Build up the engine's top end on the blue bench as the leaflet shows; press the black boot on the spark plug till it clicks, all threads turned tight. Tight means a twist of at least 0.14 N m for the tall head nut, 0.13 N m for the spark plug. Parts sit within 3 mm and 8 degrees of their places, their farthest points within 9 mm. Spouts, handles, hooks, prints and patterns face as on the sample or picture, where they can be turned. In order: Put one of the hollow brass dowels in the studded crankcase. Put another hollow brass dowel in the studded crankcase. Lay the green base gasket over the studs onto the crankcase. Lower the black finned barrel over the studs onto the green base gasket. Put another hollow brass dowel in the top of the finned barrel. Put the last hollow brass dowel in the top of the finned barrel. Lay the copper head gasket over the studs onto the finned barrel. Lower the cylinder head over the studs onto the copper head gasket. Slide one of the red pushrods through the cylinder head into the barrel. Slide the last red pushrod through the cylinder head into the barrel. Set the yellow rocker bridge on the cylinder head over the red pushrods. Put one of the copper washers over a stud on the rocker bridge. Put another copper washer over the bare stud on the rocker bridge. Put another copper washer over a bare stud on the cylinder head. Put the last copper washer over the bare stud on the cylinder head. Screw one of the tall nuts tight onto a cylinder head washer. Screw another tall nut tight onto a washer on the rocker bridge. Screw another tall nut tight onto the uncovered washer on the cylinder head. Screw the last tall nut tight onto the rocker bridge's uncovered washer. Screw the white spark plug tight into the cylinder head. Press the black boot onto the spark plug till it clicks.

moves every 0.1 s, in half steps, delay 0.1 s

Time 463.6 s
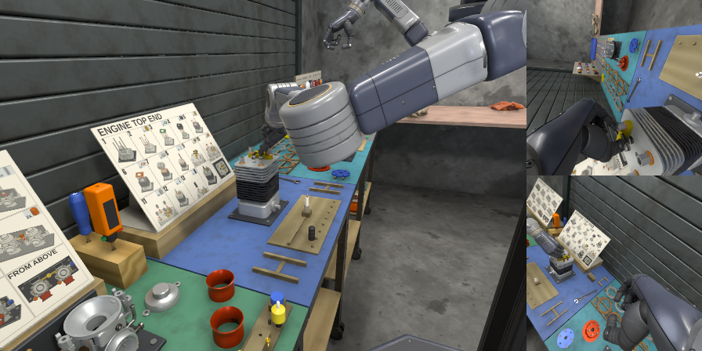C522 R569494540499598482400500508012t517528606i518566608m507544574r490541566l479539559e644495523 L500559462446578532449500414008t515470625i515436626m506456575r490460566l478461559e521518347

L551496496486490473500
L534498525486490473500i501508499
L489496541485490475500i500502500
L450498536486490473500e495474571
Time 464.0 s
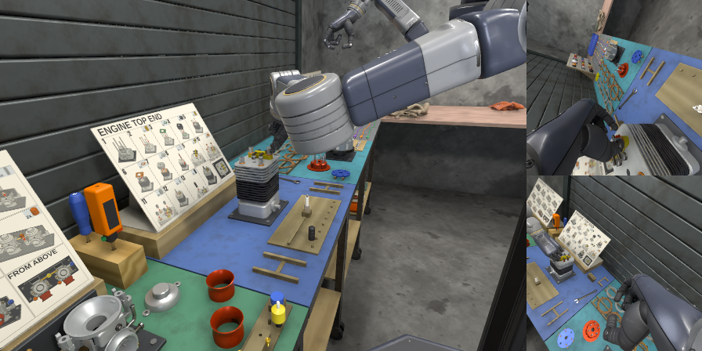C522 R569493540498598482400500508012t517528606i518566608m507544574r490541566l479539559e645495522 L507559463461590520456500410008t515469625i515437626m506456575r490460566l478461559e519515352

L445496505489490472500
L457496473492490476500t491495499
L506500461491490473500
L545498466489490472500t499499500
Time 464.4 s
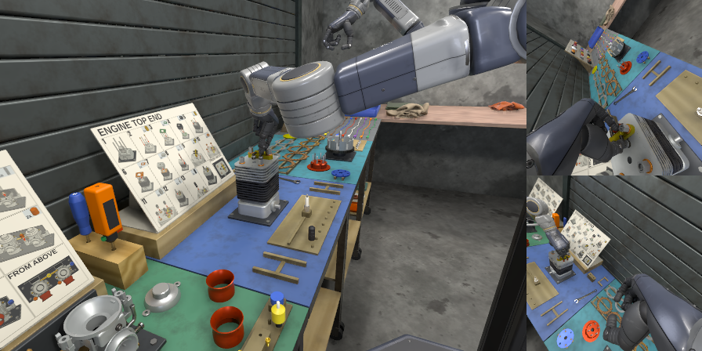C522 R568494541499598482400500508012t517528606i518566608m507544574r490541566l479539559e644495522 L499559462479598508464500407008t515470625i515437626m506456575r490460566l478461559e518511361

L552496498489490472500t501500500
L530498530491490473500i501507498
L484498539494490484500e507484563
L446502525498490495500e505480549
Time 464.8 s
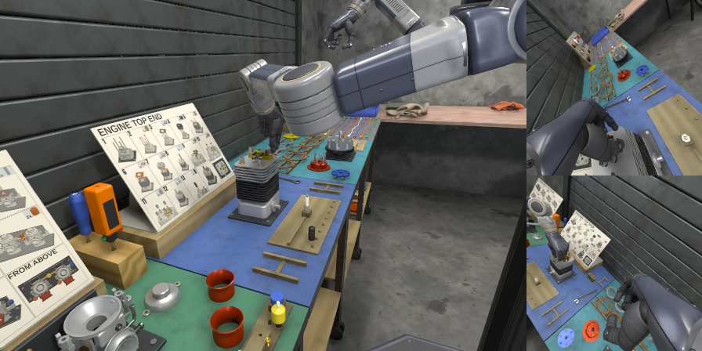C522 R569493540498598482400500508012t517528606i518566608m507544574r490541566l479539559e645495522 L507559465499600501471500404008t515469625i515437625m506456575r490460566l478461559e519511365

L447500490500490500500i500499500
L464502459502488505500t491498499
L507504457505488513500t489497499
L555500473505490522500t497499499
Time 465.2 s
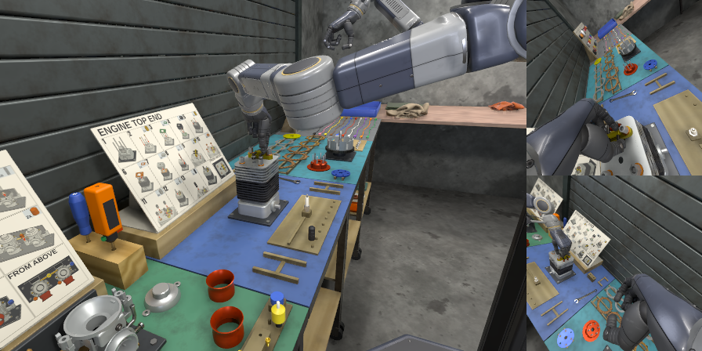C522 R568494540499598482400500508012t517528606i518566608m507544574r490541566l479539559e644495522 L499559461498600500480500402008t517470624i515437625m506456575r490460566l478461559e519509366

L562498505504492529500t498500500e493490477
L556500536504494529500i501507499e496482518
L495494533505492531500i500505499e498482523
L455498516504492529500i500501500e499490515
